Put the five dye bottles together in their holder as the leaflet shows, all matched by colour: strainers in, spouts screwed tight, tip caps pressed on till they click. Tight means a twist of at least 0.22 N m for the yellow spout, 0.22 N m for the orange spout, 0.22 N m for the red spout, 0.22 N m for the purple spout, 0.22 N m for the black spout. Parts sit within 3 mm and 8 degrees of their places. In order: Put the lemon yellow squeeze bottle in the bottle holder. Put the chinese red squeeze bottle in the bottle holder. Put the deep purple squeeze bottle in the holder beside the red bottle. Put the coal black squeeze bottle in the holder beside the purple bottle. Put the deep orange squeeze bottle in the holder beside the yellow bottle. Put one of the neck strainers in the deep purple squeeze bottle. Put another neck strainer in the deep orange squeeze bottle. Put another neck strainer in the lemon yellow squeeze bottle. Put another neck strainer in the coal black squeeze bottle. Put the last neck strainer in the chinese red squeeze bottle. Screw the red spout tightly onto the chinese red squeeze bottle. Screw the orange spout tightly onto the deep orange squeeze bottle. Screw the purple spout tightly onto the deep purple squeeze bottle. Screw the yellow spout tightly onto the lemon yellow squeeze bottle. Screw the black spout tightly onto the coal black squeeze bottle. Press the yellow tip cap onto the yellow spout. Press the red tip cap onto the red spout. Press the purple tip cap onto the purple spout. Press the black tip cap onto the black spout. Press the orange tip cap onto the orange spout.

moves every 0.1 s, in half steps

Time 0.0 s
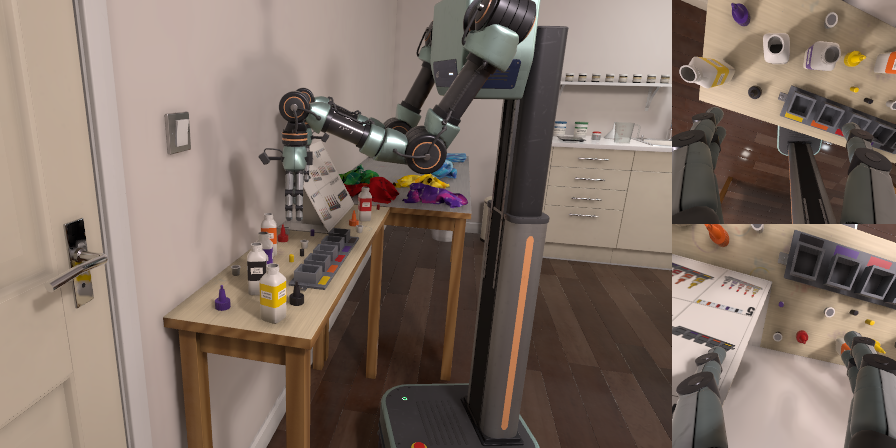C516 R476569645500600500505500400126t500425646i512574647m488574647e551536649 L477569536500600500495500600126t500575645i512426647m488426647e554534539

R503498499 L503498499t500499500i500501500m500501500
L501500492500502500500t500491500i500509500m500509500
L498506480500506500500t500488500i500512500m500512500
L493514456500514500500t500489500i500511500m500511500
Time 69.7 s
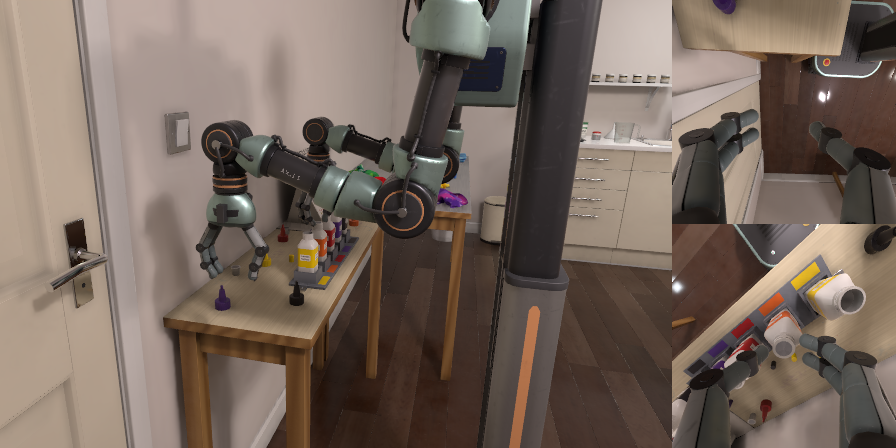C516 R490586570500600500424500435036t500474645i512525646m488529646e566543550 L455580460500600500597500474056t500537645i512464647m488464647e530542441

Rm500497500
hold
hold
hold
R506484502 L492510494499514502500t500492500i500508500m500508500
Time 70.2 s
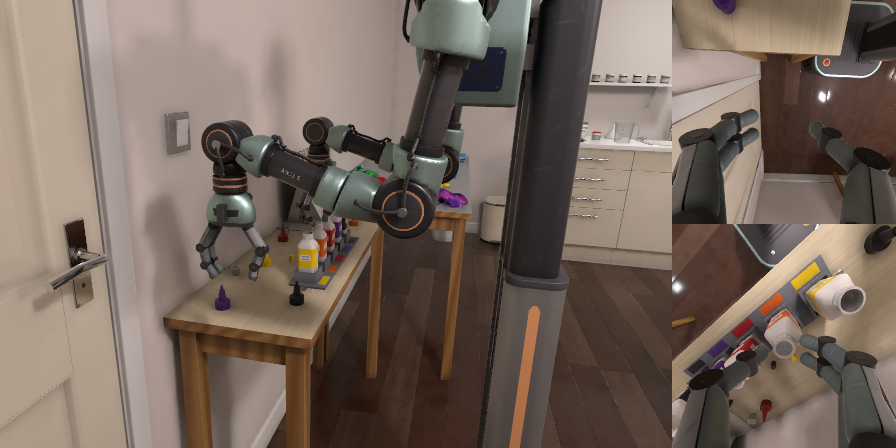C516 R490586570500600500424500435034t500474645i512525646m488525646e566543550 L455580460500600500597500474056t500537645i512464647m488464647e530542441

R513470510 L481524488501534503500t500497500i500503500m500503500
R535464530 L470536483502562505500t500487497i500510498m500510498
R557464550 L465544481501586509500t500495500i500505500m500505500
R569478567500498500500 L462546482498596510500
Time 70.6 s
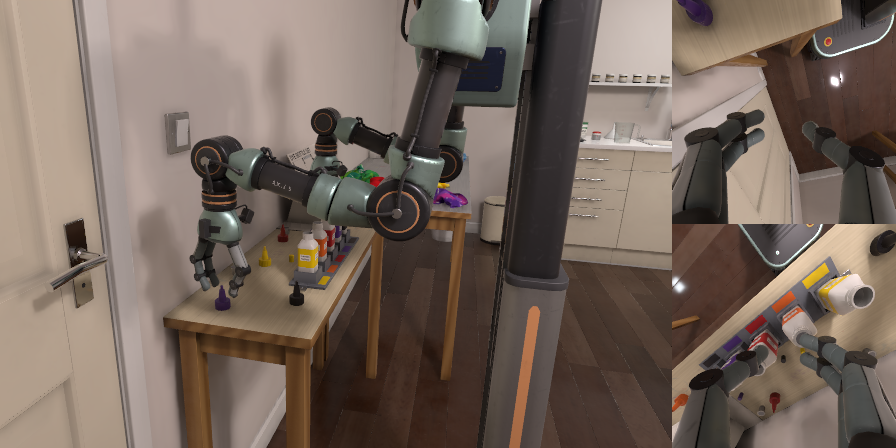C516 R497579576499600501424500435034t500474645i512525646m488525646e572542560 L449588456497600501577503436038t500527644i512472646m488472646e527542436

R574496575 L464544482498598510500t500499501i500502500m500502500
R571516578498496499500 L466540483498588510500t500486496i500511497m500511497
R566528579 L469538480496574509500t500496499i500503499m500504499
R561538576498496499500 L476528485497550507500t500489497i500509498m500509498
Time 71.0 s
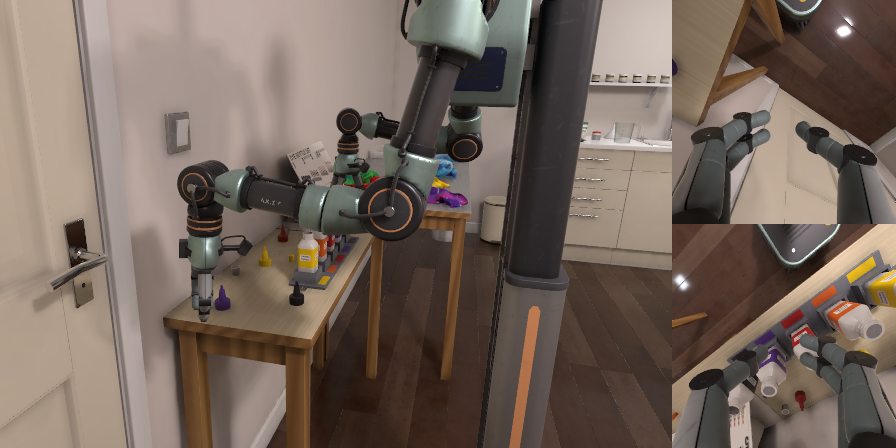C516 R512582593500600500426500433034t500474645i512525646m488525646e591530589 L441597453492600502523504403024t500519643i512479645m488479645e523541432

R555544574 L482518490498528504500t500507503i500496502m500496502
R550546576500496500500 L492510494499514502500
R546550581
R543552584500496500500
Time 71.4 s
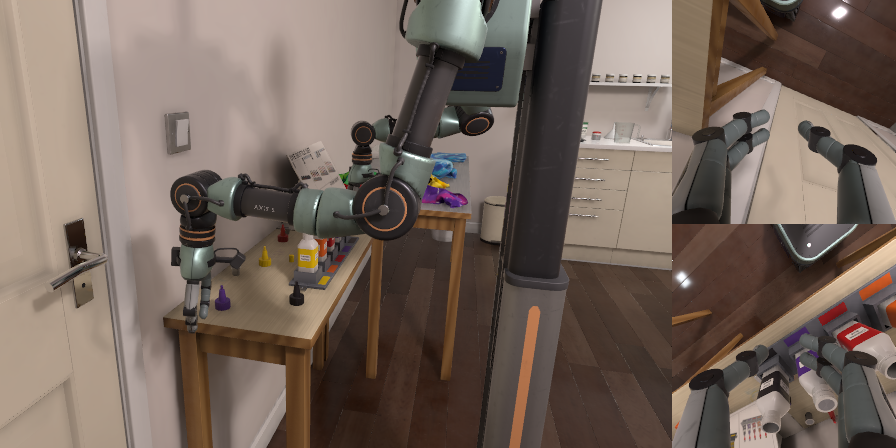C516 R523592610501600500428500431034t500474645i512525646m488525646e599515604 L438600452490599503509504400032t500525645i512476646m488476646e521540431

R539550582
R536548583502496501500
R529544580
R522538570502498501500
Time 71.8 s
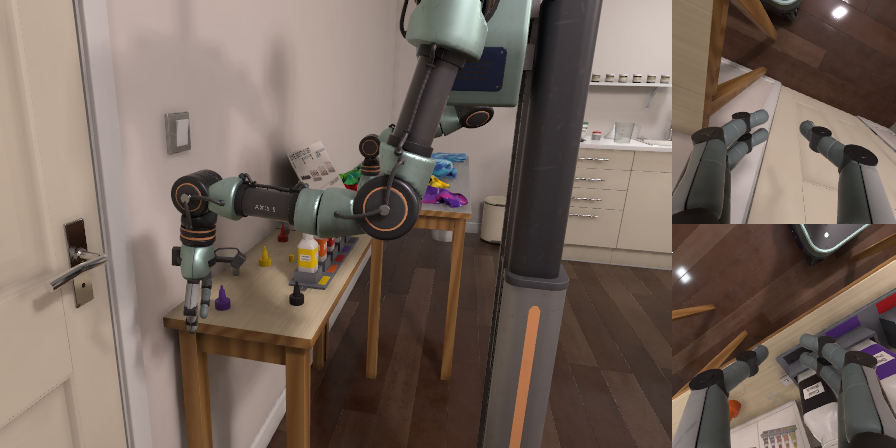C516 R530603628500600500429500429034t500474645i512525646m488525646e599512607 L439600452490599503509504400034t500526646i512475647m488475647e522540431

R517530557500498500500
R511520541
R506510522
R505504509
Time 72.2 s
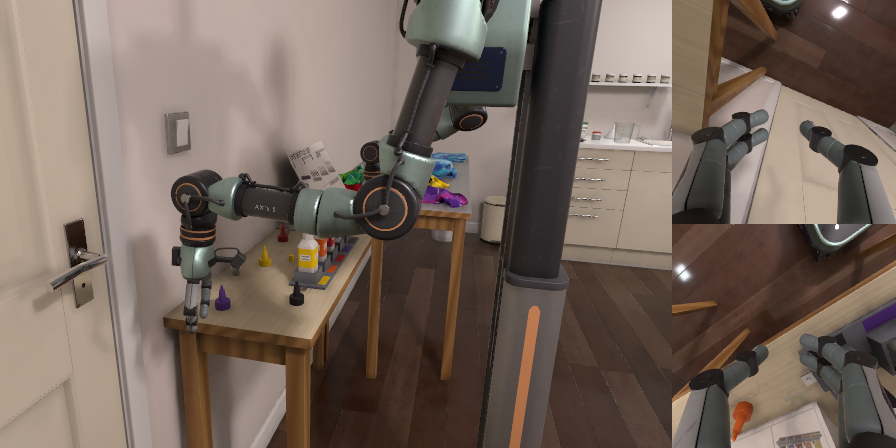C516 R532609638500600499430500429034t500474645i512525646m488525646e596514607 L438600452490599503509504400034t500526646i512475647m488475647e522540431

hold
hold
hold
hold
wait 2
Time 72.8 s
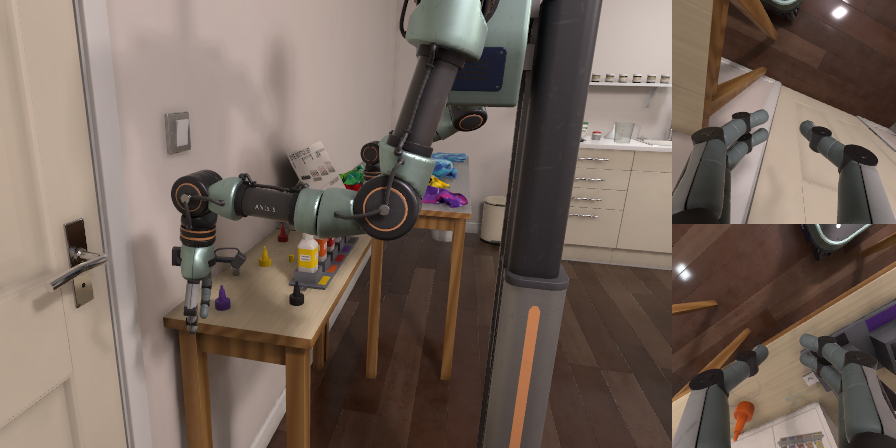C516 R532609638500600500430500429034t500474645i512525646m488525646e596514607 L439600452490599503509504400034t500526646i512475647m488475647e522540431

hold
B500498500
B502491500
R501498498 B504482500
B506472500
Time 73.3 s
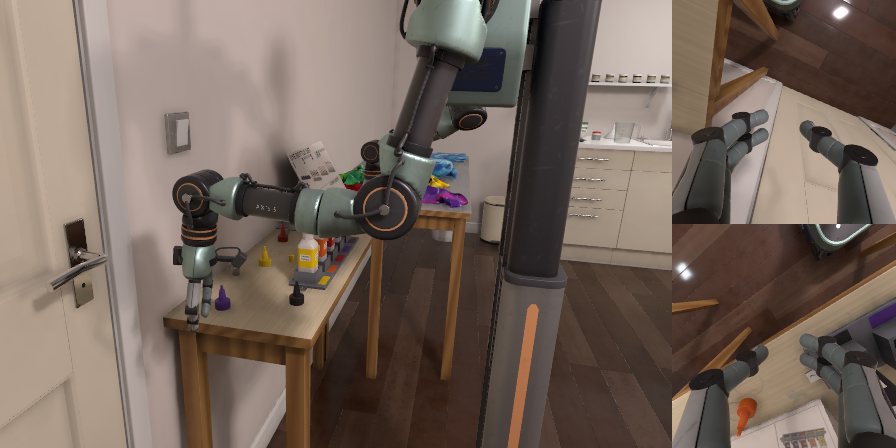C516 R533608641500600500430501429034t500474645i512525646m488525646e596514611 L439600454490599503509504401034t500526646i512475647m488475647e522540435

B507463500
B508454500
B510448501
B511443501
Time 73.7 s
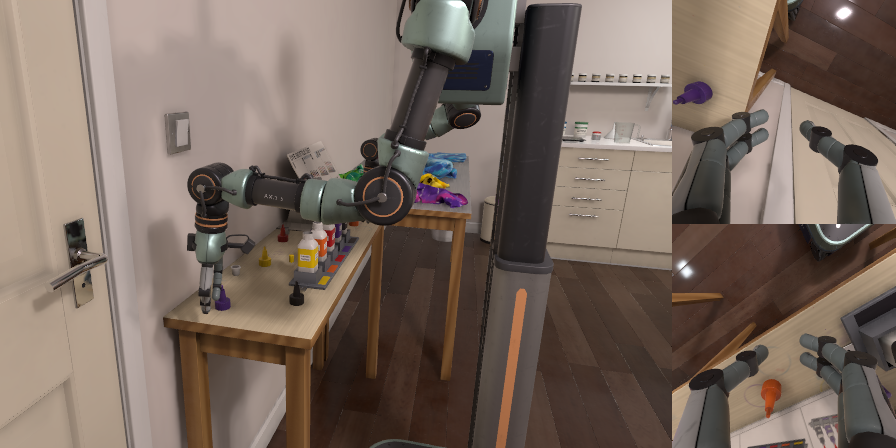C516 R534609661500600500430500429034t500474645i512525646m488525646e597514629 L440600474490599503509504400034t500526646i512475647m488475647e523540454

L503498499 B512438500
B512434500
B513432501
B513433501
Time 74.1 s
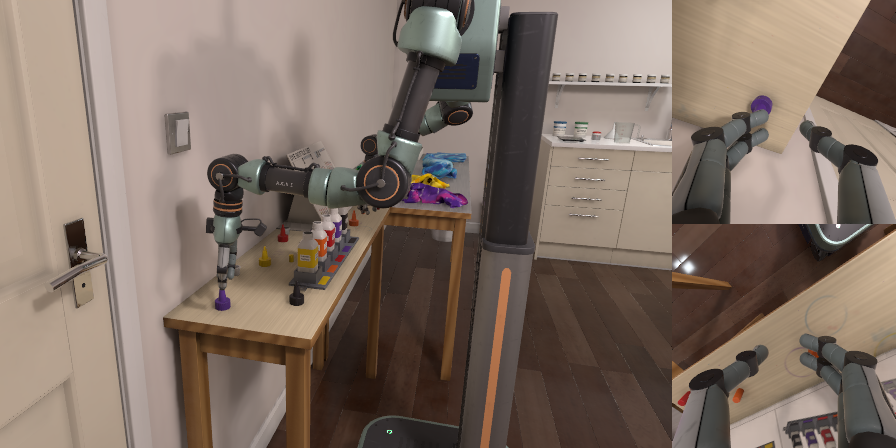C516 R535609689500600500430500428034t500474645i512525646m488525646e599514658 L442600502490599503509504401034t500526646i512475647m488475647e525540482

B513433500
B512436500
B511440501
B510446501
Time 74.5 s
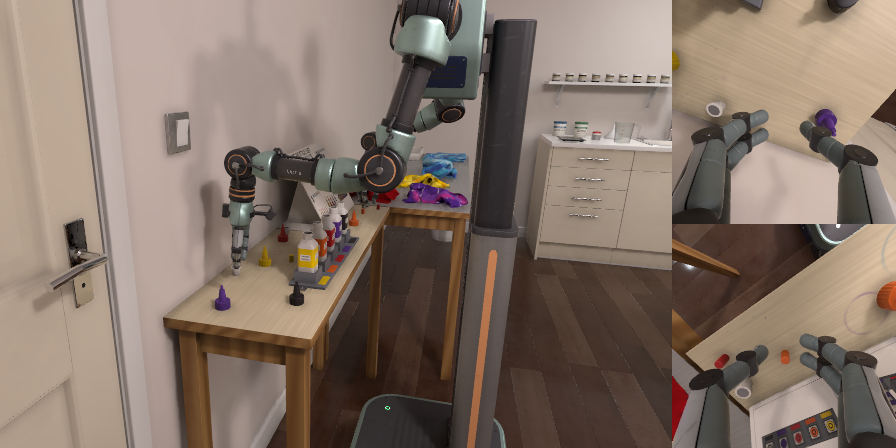C516 R537609718500600499430500428034t500474645i512525646m488525646e600514686 L444600531490599502509503401034t500526646i512475647m488475647e527540510

B510452500
B508459500
B506468500
B504476500
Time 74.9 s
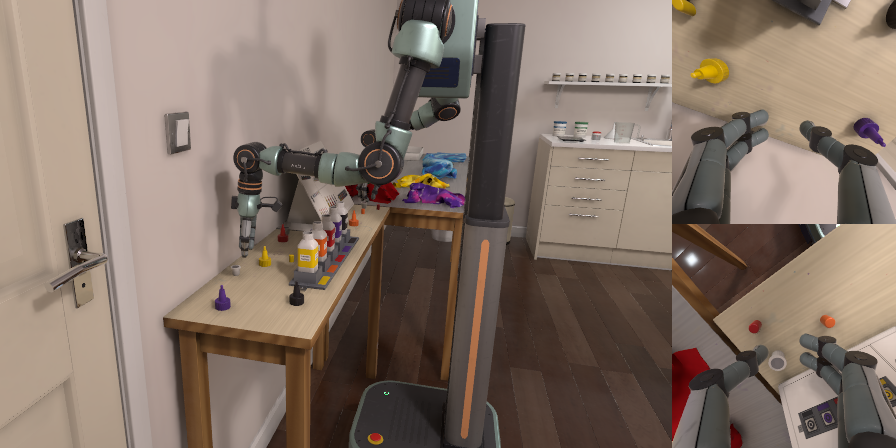C516 R538609736500600499430500428034t500474645i512525646m488525646e601514705 L445600549490599502510503401034t500526646i512475647m488475647e528540529

B503486500
hold
hold
R491494501 L489510500 B500500500
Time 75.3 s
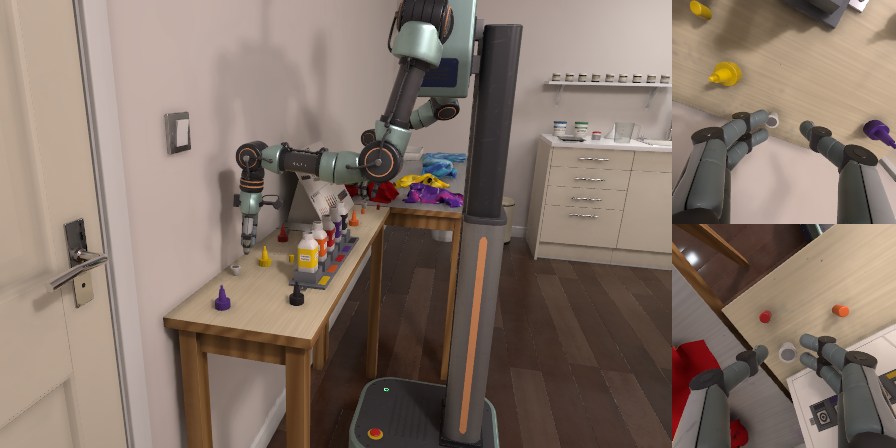C516 R538609740500600500430500428034t500474645i512525646m488525646e602514709 L445600553490599503510504401034t500526646i512475647m488475647e528540532

R483496510 L479520508
R480498515 L468530519
R486500513 L462536523
R491498505502500501500 L470528515
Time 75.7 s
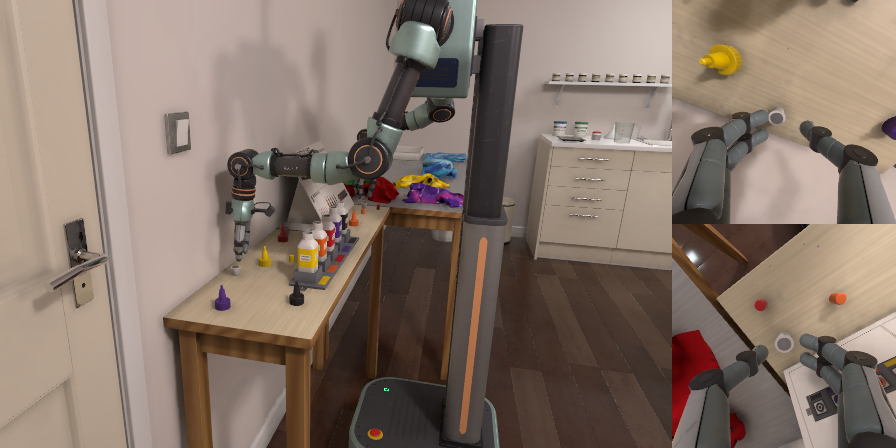C516 R534608742500600500430500428034t500474645i512525646m488525646e597516708 L440605555490600503510504401034t500526646i512475647m488475647e521538537

L482516506
L496508500
L501500498
hold
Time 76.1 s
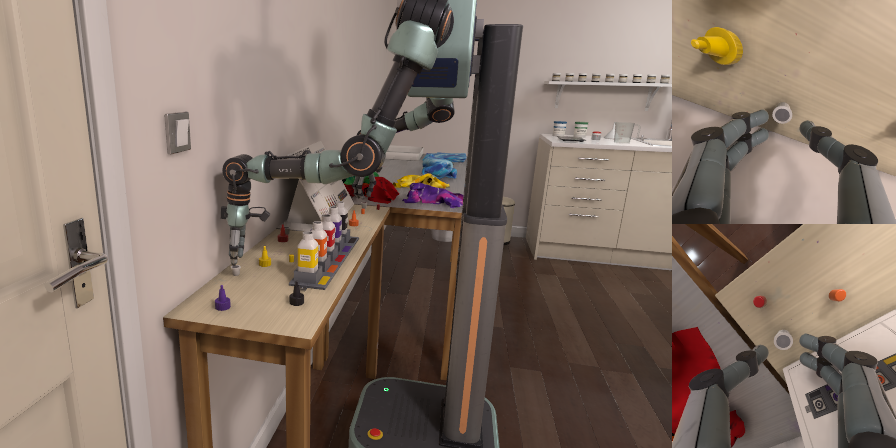C516 R534608742500600500430500428034t500474645i512525646m488525646e598516708 L436609557490599503510504401034t500526646i512475647m488475647e518537538

hold
hold
hold
R503508499 L501510498
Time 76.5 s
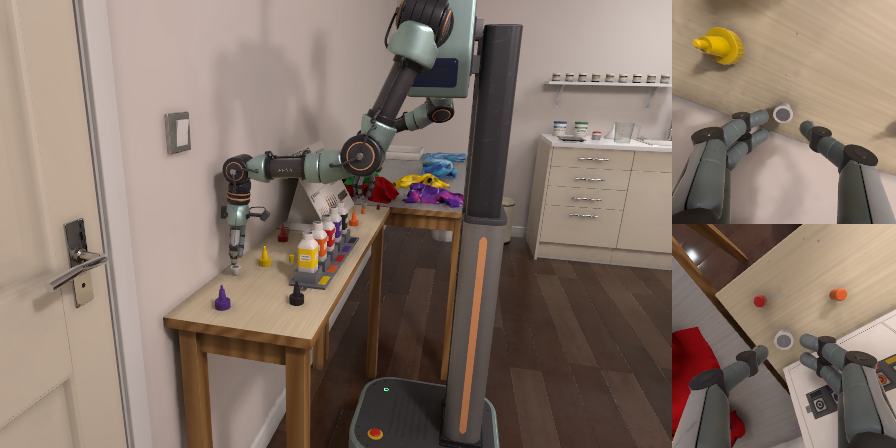C516 R534608742500600500430500428034t500474645i512525646m488525646e597516708 L436609557490599503510504401034t500526646i512475647m488475647e518537538

R503520499 L501520498
R503530499 L501532498
R500534500 L503536499
R501528498 L503528499
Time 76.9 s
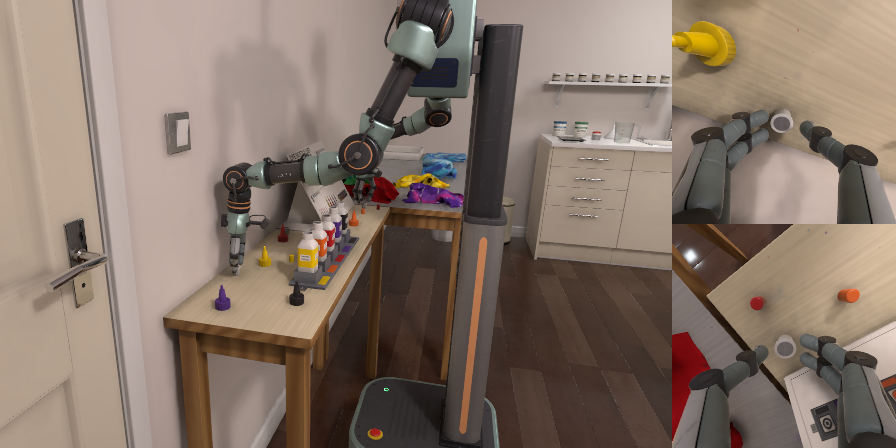C516 R534615743500600500430500428034t500474645i512525646m488525646e594520705 L436615557490599503510504401034t500526646i512475647m488475647e517537539

R501518498 L501516498
L501506498
hold
hold
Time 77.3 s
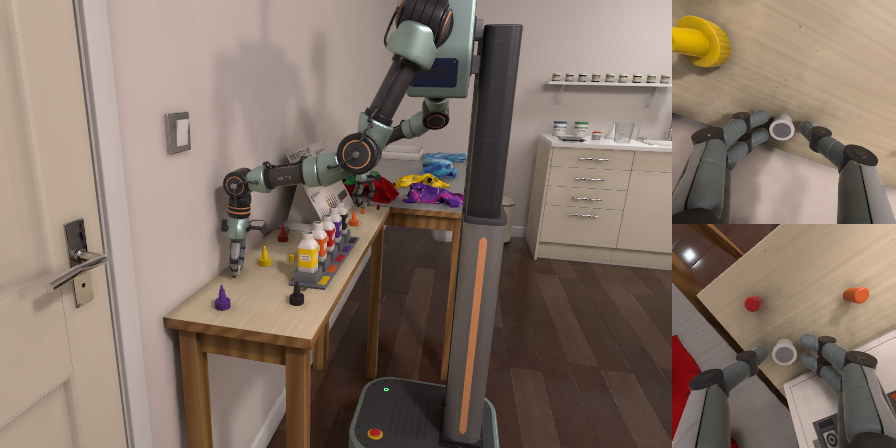C516 R534617743500600500430500428034t500474645i512525646m488525646e593522703 L436618557490599503510504401034t500526646i512475647m488475647e516536539

R501498498
Rt500503500i500496500m500496500 Lt500495500i500504500m500504500
Rt500504500 L501500498i500505500m500505500
R501500498i500496500m500496500 L502502496t500494500
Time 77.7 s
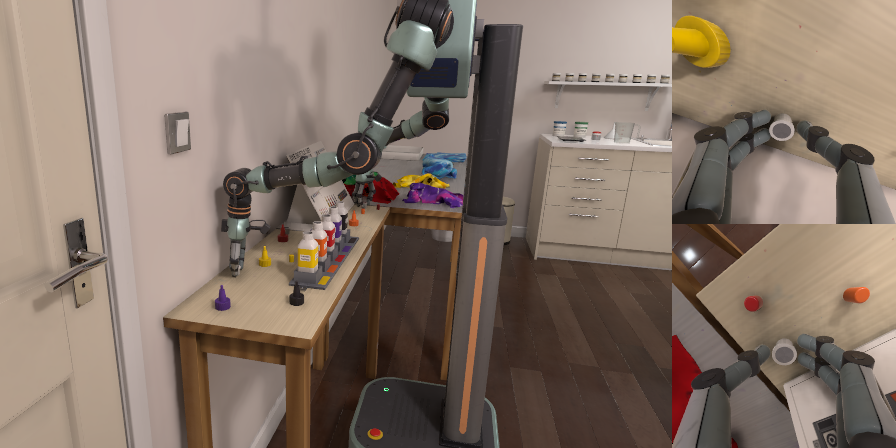C516 R534617743500600500430500428028t500477645i512522646m488522646e593522703 L436618557490599503510504401027t500522646i512478647m488478647e516536539

Rt500504500i500496500m500496500 Lt500494500i500505500m500505500
R503498499t500504500i500496500m500496500 Lt500495500i500505500m500505500
Rt500504500i500496500m500496500 Lt500495500i500505500m500505500
Rt500504500i500496500m500496500 Lt500495500i500505500m500505500
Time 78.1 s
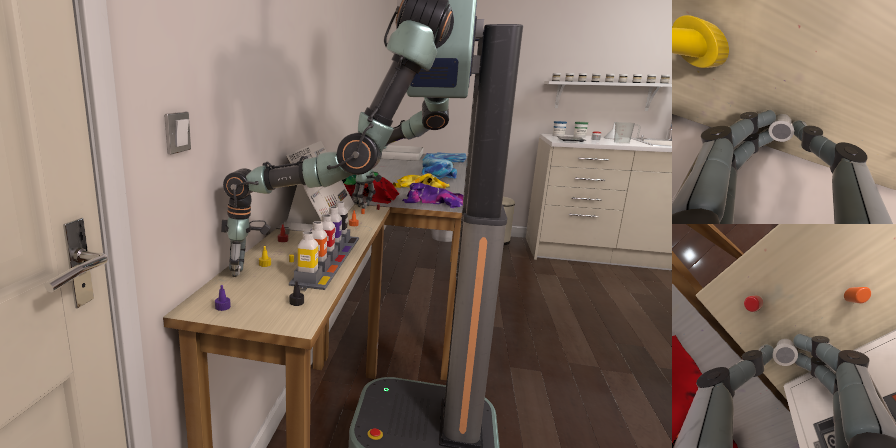C516 R534618743500600500430500428020t500481645i512518646m488518646e593522703 L436618557490599503510504401016t500516646i512483647m488484647e516536539

Rt500504500i500496500m500496500 Lt500495500i500505500m500505500
Rt500504500i500496500m500496500 Lt500499500i500501500m500505500
Rt500504500i500496500m500496500 Lt500496498i500503499m500503499
R501496498t500499500i500501500m500500501 L503496499t500492496i500506497m500505497
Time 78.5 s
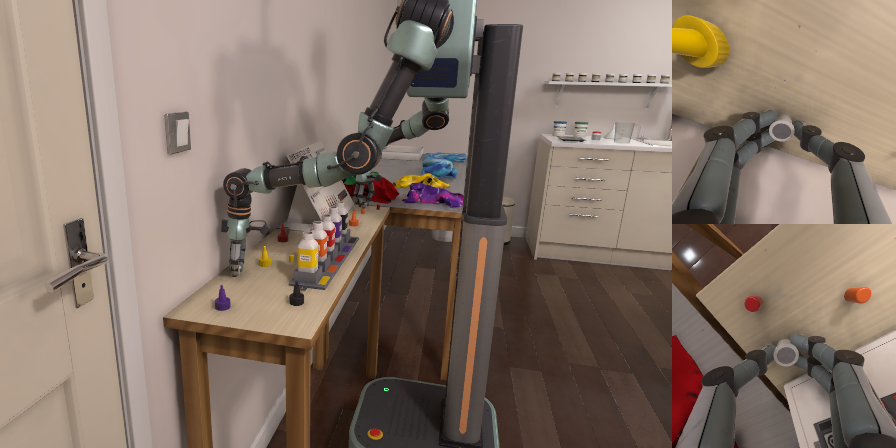C516 R534618743500600500430500428013t500485645i512515647m488515647e593522703 L436618557490599503510504401013t500516646i512485647m488486647e516536539

R501482494t500503499i500498499m500498499 L503484499t500487494i500508496m500507496
R496466483t500507497i500495498m500495498 L507468499t500489495i500508497
R487458455499496502500t500510496i500492497m500493497 L523448497500502500500i500508497m500507498
R477454427499494502500 L544432495499504497500t500490496i500509497
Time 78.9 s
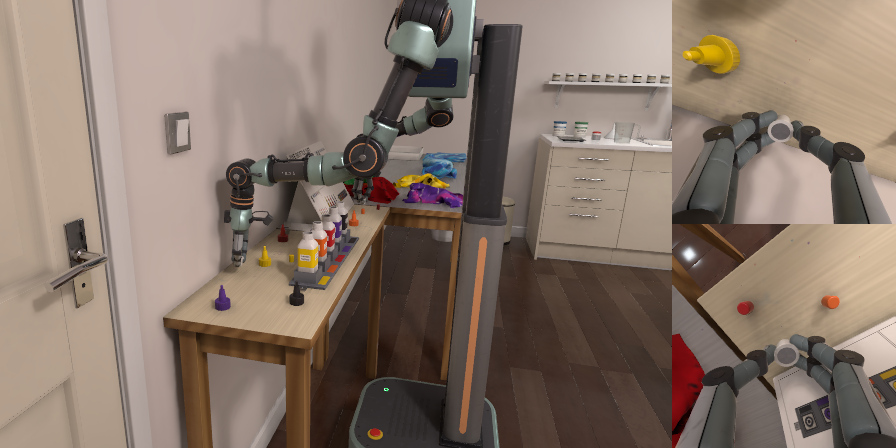C516 R531611736500600500432500427012t500486645i512514646m488514646e596520705 L439610557490600502509503400011t500514645i512485646m488486646e520538538

R474452408500492500500i500492497m500492497 L560424493498508495500
R472452403500490500500 L569426492499510493500
R468452402498490499500t500509497 L573432492498510490500
R467452399498488499500 L576436489498510490500
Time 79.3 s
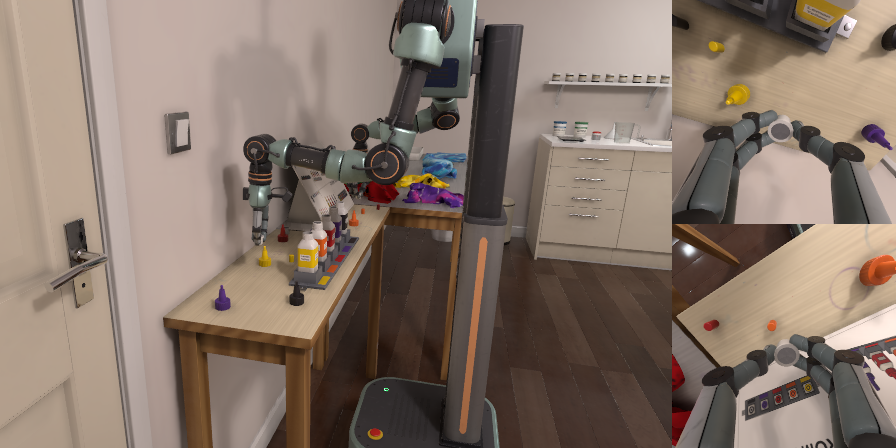C516 R525601715500600500437500422011t500486645i512514646m488514646e600522701 L454594556495600501502501400011t500514645i512485646m488486646e532541536

R467452399500488500500 L582442487497508492500
R470454402500488500500 L585448484499508493500
R471454400498488499500 L589456480
R473454401498488499500 L586466476499502497500
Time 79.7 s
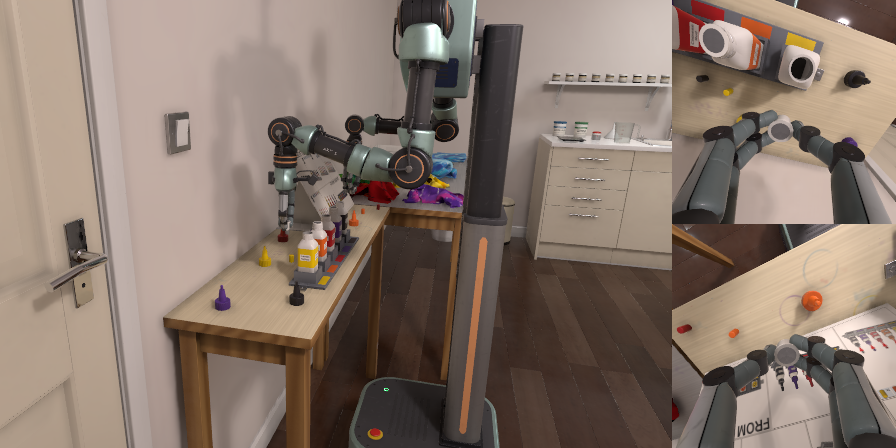C516 R518591694500600500445500417011t500486645i512514646m488514646e598531688 L472584552498600501497501400011t500514645i512485646m488487646e546543532

R472452399500488500500 L579480477
R472452403500490500500 L563492481
R475458415500492500500 L539498484
R480462430 L524500491
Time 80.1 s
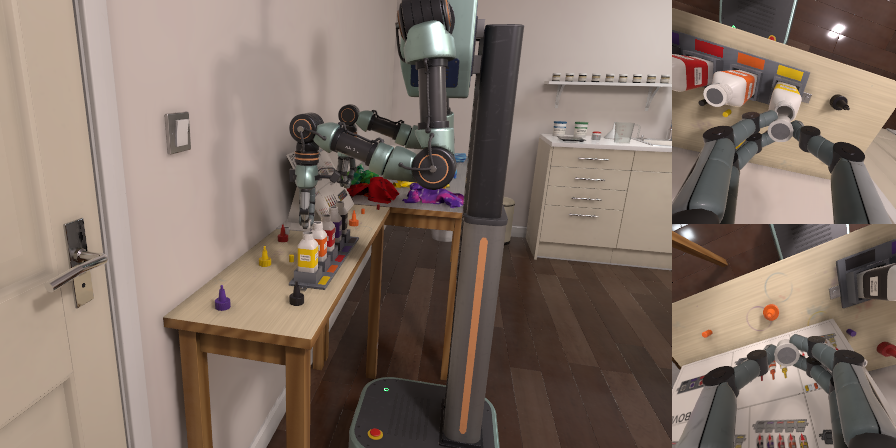C516 R512582675499600500450500413011t500486645i512514646m488514646e590541664 L484582549499600500497500400011t500514645i512485646m488487646e558542527

R487474455501498498500 L511502496
R492484473 L507500499
R498492488498498499500
hold
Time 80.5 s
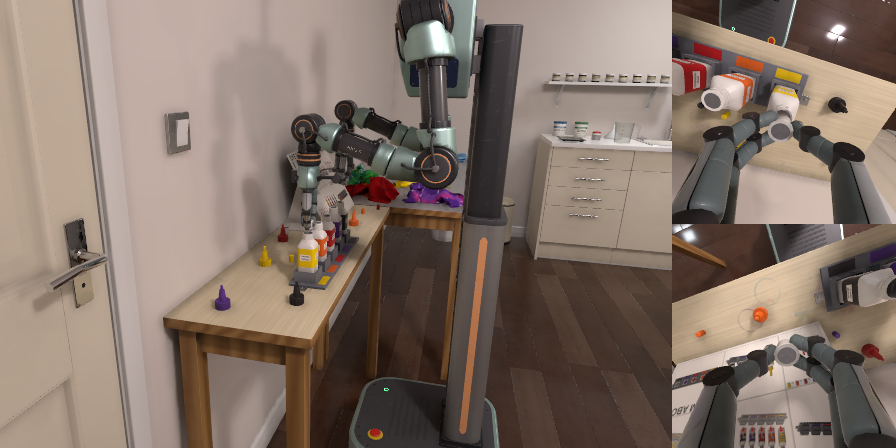C516 R510578670500600500451500413011t500486645i512514646m488514646e585543652 L485582548499600500497500400011t500514645i512485646m488487646e559541526

hold
hold
hold
Rt500509496m500494498
hold
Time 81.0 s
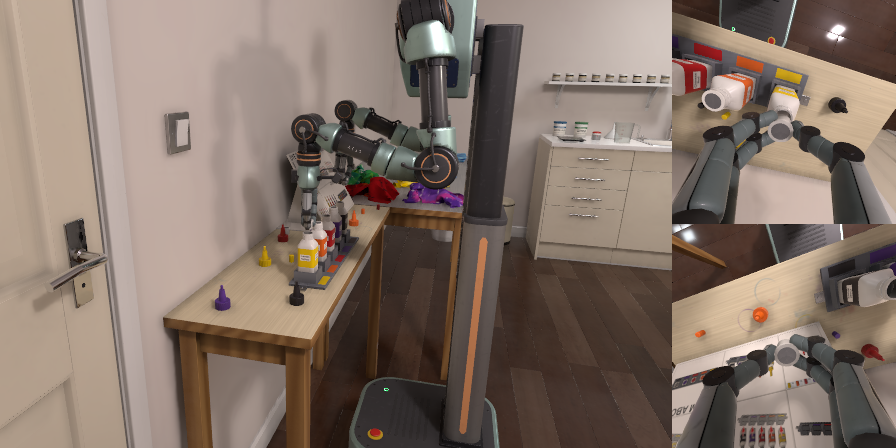C516 R510579670500600500451500413011t500486645i512514646m488514646e585543653 L485582548499600500497500400011t500514645i512485646m488487646e559541526

R502500501
hold
hold
hold
L501500498
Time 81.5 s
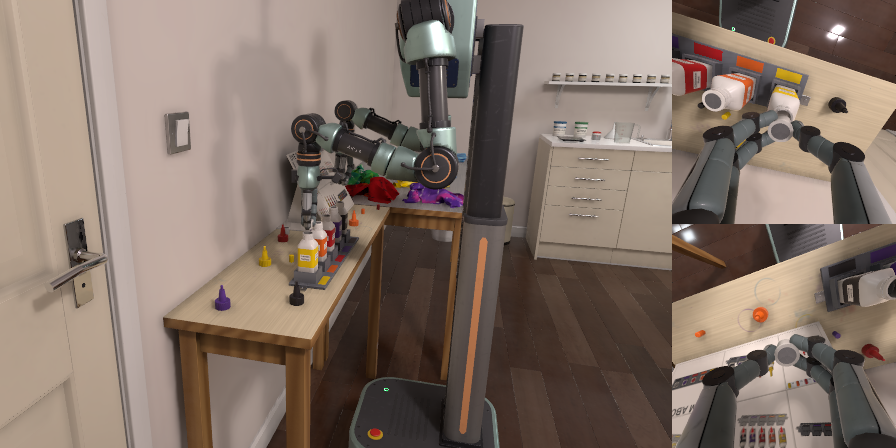C516 R510579670500600499451500413011t500486645i512514646m488514646e585543653 L485582548499600500497500400011t500514645i512485646m488487646e559542526

L501502498
L500504500
L502508501
L503510499
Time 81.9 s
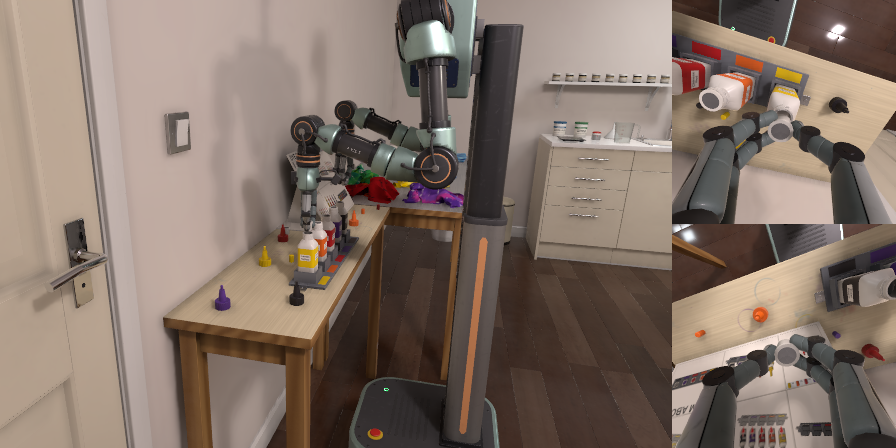C516 R510579670500600500451500413011t500486645i512514646m488514646e585543653 L484583548499600500497500400011t500514645i512485646m488487646e559542526

L503510499
L503510499
L503510499
L503506499
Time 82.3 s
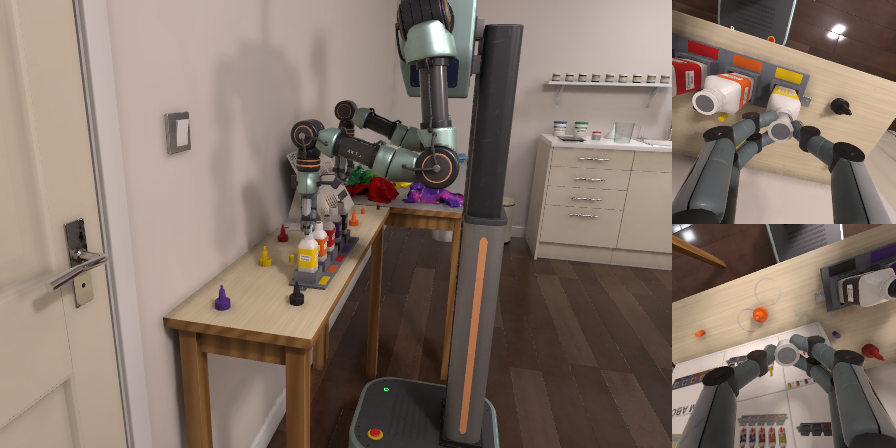C516 R510579670500600500451500413011t500486645i512514646m488514646e585543653 L484586548499600500497500400010t500514645i512485646m488487646e560541526

L503498499
hold
hold
hold
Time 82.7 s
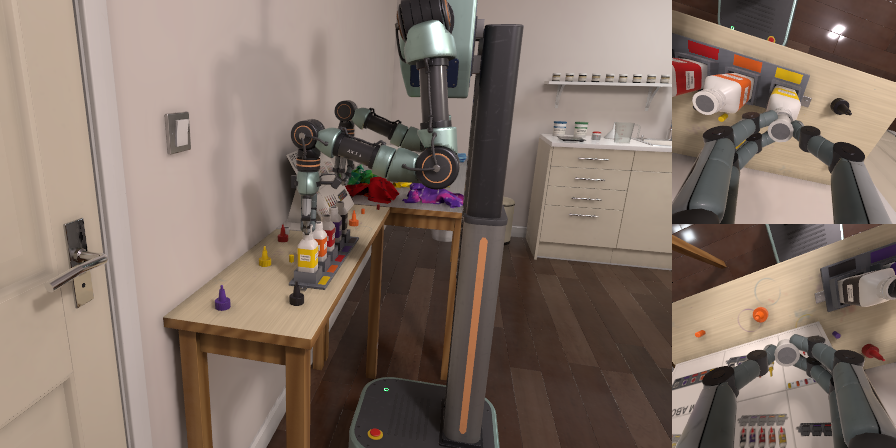C516 R510579670500600500451500413011t500486645i512514646m488514646e585543653 L484586548499600500497500400011t500514645i512485646m488487646e560541526

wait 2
Lt500494498i500506498m500505498
Lt500499500i500501500m500501500
L502498501501500498500t500501500i500499500m500499500
Lt500502500i500497500m500497500
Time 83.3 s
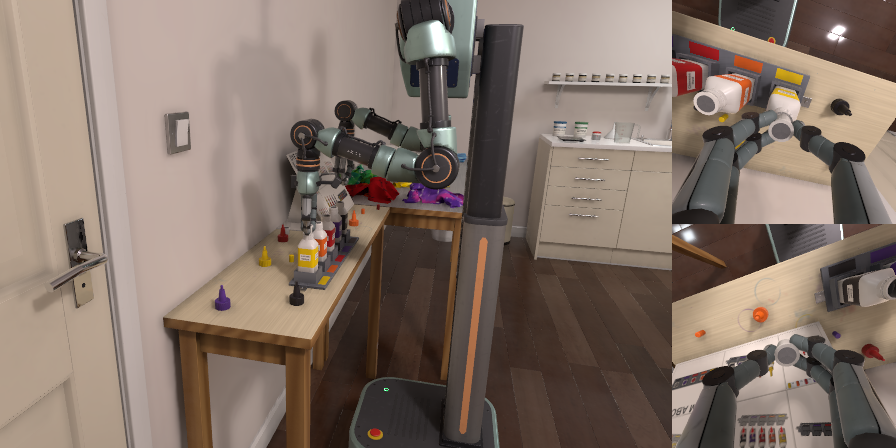C516 R510579670500600500451500413011t500486645i512514646m488514646e585543653 L485586548500600501497501400013t500515645i512484646m488486646e560541526

Lt500503500i500496500m500496500
Lt500506500i500494500m500493500
Lt500510500i500491500m500490500
L503498499t500508500i500494500m500492500
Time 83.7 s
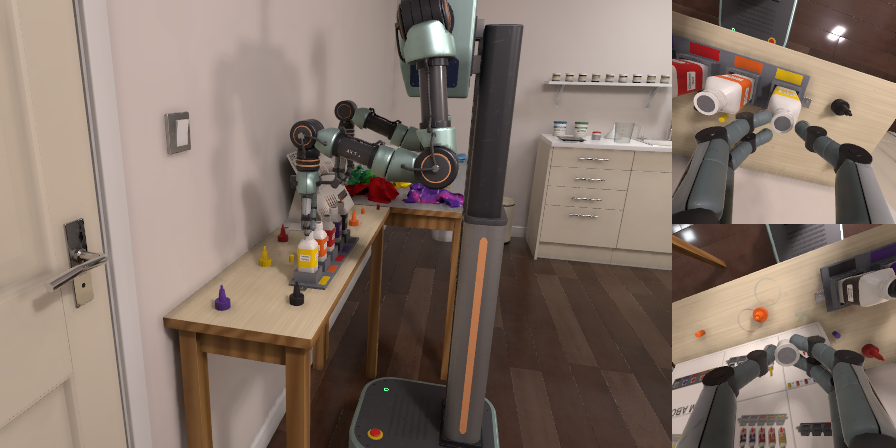C516 R510579670500600500451500413011t500486645i512514646m488514646e585543653 L485586548500600501497501400028t500523645i512477646m488478646e559541526

hold
hold
hold
hold
L503490499
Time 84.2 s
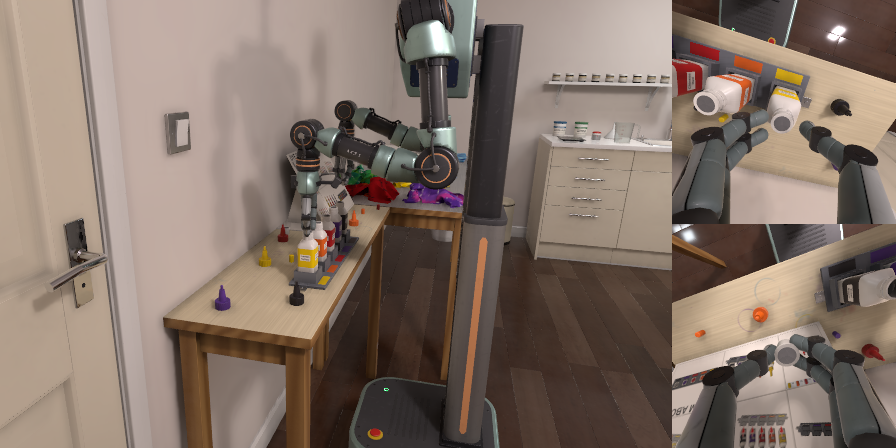C516 R510579670500600500451500413011t500486645i512514646m488514646e585543653 L485585548500600501497501400034t500526645i512475646m488475646e559541526

L503478499
L502468501
L502464501
L500472500498500499500
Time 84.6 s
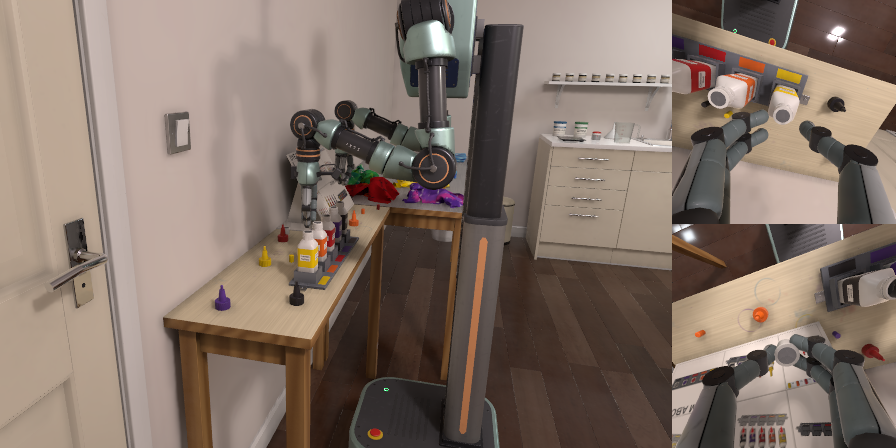C516 R510579670500600500451500413011t500486645i512514646m488514646e585543653 L485579548500600501497501400034t500526645i512475646m488475646e558542525

L501482498
L503490499
hold
hold
B500501500
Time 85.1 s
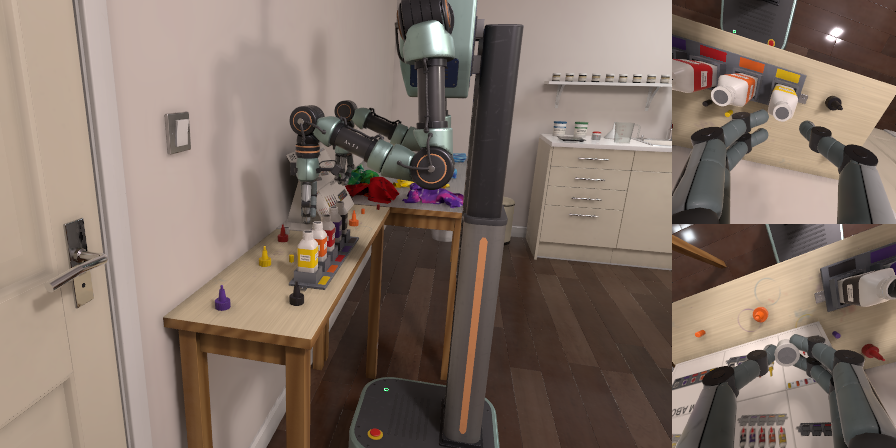C516 R510579670500600500451500413011t500486645i512514646m488514646e585543653 L485577548500600500497500400034t500526645i512475646m488475646e557542526

B499509500
B497522500
B495537500
B493549500
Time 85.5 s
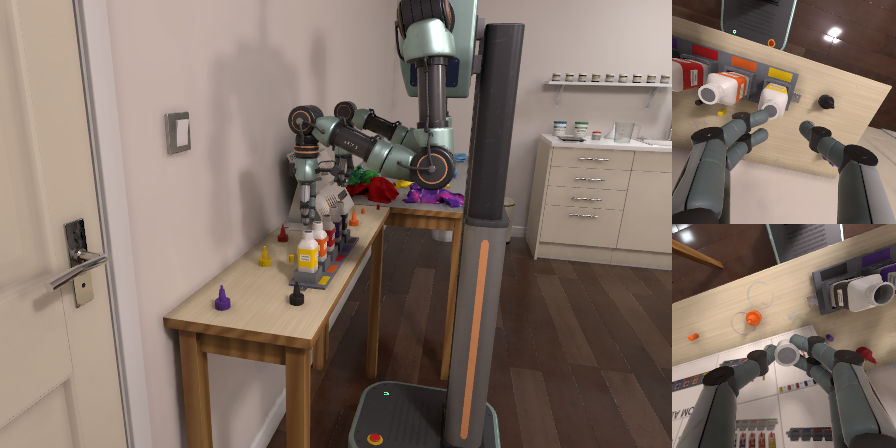C516 R510579663500600499451499413011t500486645i512514646m488514646e584543644 L484577542500600499497499400034t500526645i512475646m488475646e556542517

B493555499
B493554499
B494548500
B495536500
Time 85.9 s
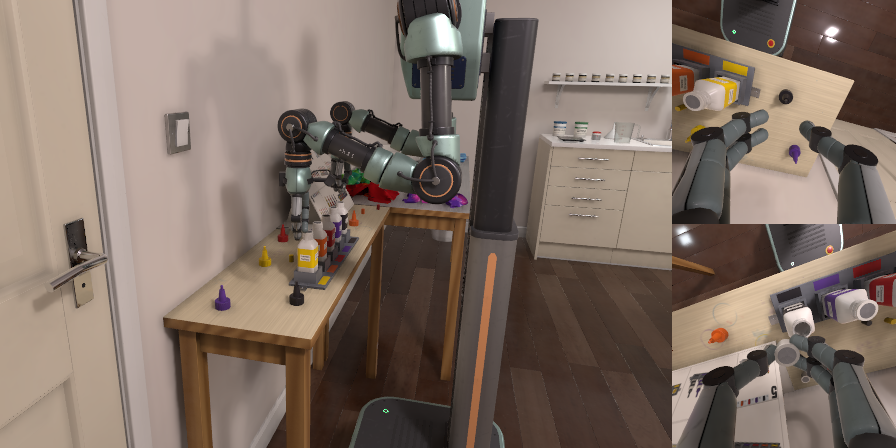C516 R507578637500600500451500413011t500486645i512514646m488514646e581543621 L481578515501600500497500400034t500526645i512475646m488475646e553542494

B497521500
hold
hold
hold
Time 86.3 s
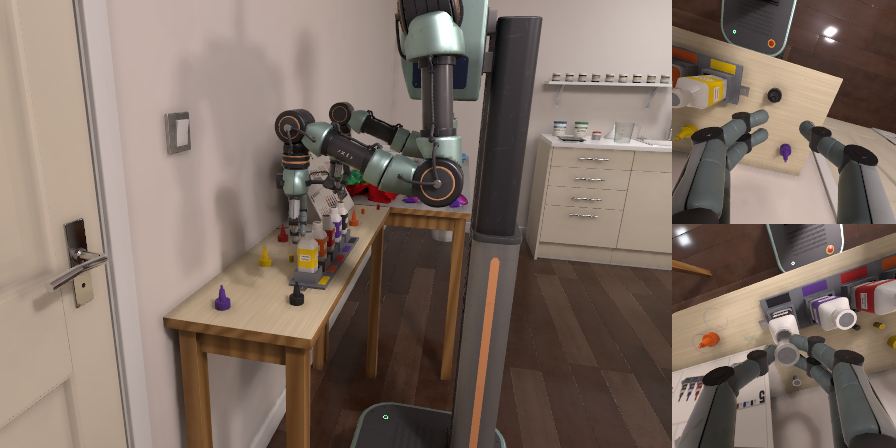C516 R506579633500600500451500413011t500486645i512514646m488514646e581543616 L480577511500600500497500400034t500526645i512475646m488475646e553542490

hold
hold
hold
hold
